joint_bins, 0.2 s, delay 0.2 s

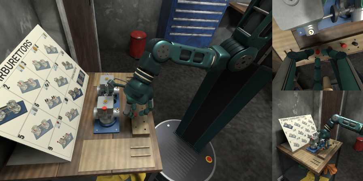R joints 35 2 100 26 -71 138, 405 -174 68, 0 -1 -100, -100 -8 0, 24, tips 0 -20 152, 18 10 153, -17 10 153. Torso joints 836. Base. Camera 657 40 520, -52 -46 -72, -72 69 8

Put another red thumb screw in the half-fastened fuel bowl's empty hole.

128 128 128 128 129 128 41 128 128 128 128 128 128 128 128 128 128 128 128 128
